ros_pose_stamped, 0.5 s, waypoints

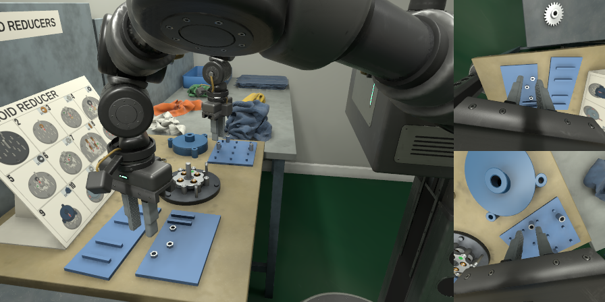R 511 -213 912, 0 1 -100, -35 -94 0, 27. L 520 329 968, 0 1 -100, 96 -29 0, 26. Base. Camera 300 713 1306, 17 -89 -43, -98 -19 0
right_pose: {position: {x: 0.5105, y: -0.2133, z: 0.9118}, orientation: {x: -0.984, y: 0.179, z: 0.001, w: 0.003}}
right_gripper: {position: 0.0266}
left_pose: {position: {x: 0.5201, y: 0.3289, z: 0.9678}, orientation: {x: -0.802, y: -0.598, z: -0.002, w: 0.002}}
left_gripper: {position: 0.0262}
base: {forward: 0.0000, left: 0.0000, turn_left: 0.000}

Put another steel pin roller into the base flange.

right_pose: {position: {x: 0.5118, y: -0.2185, z: 0.9083}, orientation: {x: -0.985, y: 0.171, z: 0.000, w: -0.001}}
left_pose: {position: {x: 0.5201, y: 0.3301, z: 0.9674}, orientation: {x: -0.802, y: -0.598, z: -0.002, w: 0.001}}
